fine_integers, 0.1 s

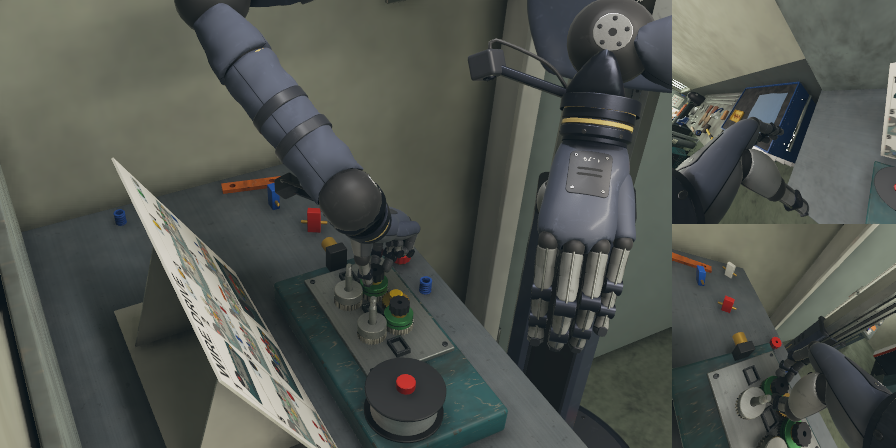R 226 -293 976, 0 1 -100, -97 24 0, 24, tips 15 26 124, 24 65 125, 5 65 125, -10 42 57, -22 41 52. L 502 -79 1239, 0 0 -100, -100 0 0, 96, tips 15 12 123, 21 -106 124, 4 -106 125, -13 -107 122, -28 -104 102. Camera 1074 -126 1739, -76 -20 -62, -26 97 0
22559,-29316,97565,-19284,24747,80,2427,1546,2609,12434,2392,6538,12541,541,6534,12492,-1003,4163,5684,-2216,4089,5154,50244,-7870,123880,-22209,22207,8,9600,1505,1196,12310,2112,-10563,12425,398,-10616,12531,-1256,-10692,12153,-2816,-10435,10223

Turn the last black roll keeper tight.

22542,-29269,97563,-24690,19387,96,3026,1468,2408,12432,2399,6874,12547,541,6855,12495,-1016,4138,5663,-2127,4109,5119,50280,-7791,123867,-22215,22214,4,9600,1503,1195,12310,2112,-10563,12425,398,-10616,12531,-1257,-10692,12153,-2817,-10435,10223
